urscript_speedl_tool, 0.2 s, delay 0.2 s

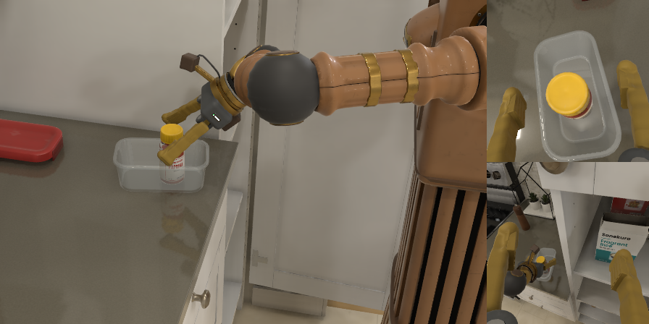R 99 391 1336, -91 35 -20, -9 32 94, 100. L -92 762 1148, -75 66 -2, -2 0 100, 100. Camera 1768, 3 58 82, 100 -4 0

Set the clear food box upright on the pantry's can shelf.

speedl(in_tool([0.000, 0.000, 0.000, 0.00, 0.00, 0.00]), a=5) # right
rq_move(0) # right
speedl(in_tool([-0.027, -0.002, 0.033, 0.00, 0.00, 0.00]), a=5) # left
rq_move(0) # left
